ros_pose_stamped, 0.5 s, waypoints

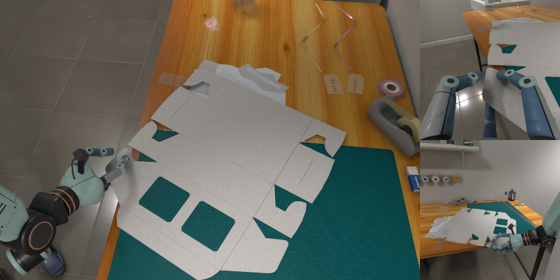R 265 425 11, -37 84 -39, 86 16 -49, 29, tips 0 -23 147, 20 11 147, -20 12 146. Camera 748 318 720, -45 36 -82, 63 78 0
pose: {position: {x: 0.2651, y: 0.4251, z: 0.0109}, orientation: {x: -0.629, y: -0.545, z: -0.164, w: 0.529}}
gripper: {position: 0.0295}
thumb: {thumb_x: 0.0000, thumb_y: -0.0228, thumb_z: 0.1466}
index: {index_x: 0.0197, index_y: 0.0110, index_z: 0.1467}
middle: {middle_x: -0.0197, middle_y: 0.0116, middle_z: 0.1461}

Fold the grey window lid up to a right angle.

pose: {position: {x: 0.2653, y: 0.4249, z: 0.0108}, orientation: {x: -0.629, y: -0.545, z: -0.164, w: 0.529}}
gripper: {position: 0.0162}
thumb: {thumb_x: 0.0000, thumb_y: -0.0144, thumb_z: 0.1466}
index: {index_x: 0.0120, index_y: 0.0069, index_z: 0.1469}
middle: {middle_x: -0.0141, middle_y: 0.0086, middle_z: 0.1462}
